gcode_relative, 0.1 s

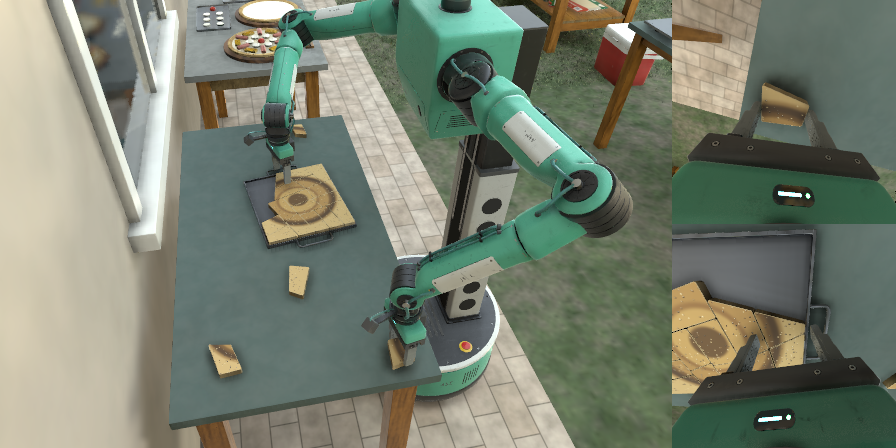R 504 -134 41, 0 -1 -100, 30 -95 1, 76. L 312 568 35, 0 0 -100, 17 -99 0, 65. Base. Camera 577 1217 1039, -13 -73 -67, -98 19 -1

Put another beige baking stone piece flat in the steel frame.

T1 G91 G1 X-1.8 Y-4.1 Z8.2 A0.1 B-0.1 C-1.0 S75.8
T2 G91 G1 X3.5 Y-7.2 Z10.7 A-0.2 B-0.4 C0.5 S55.6
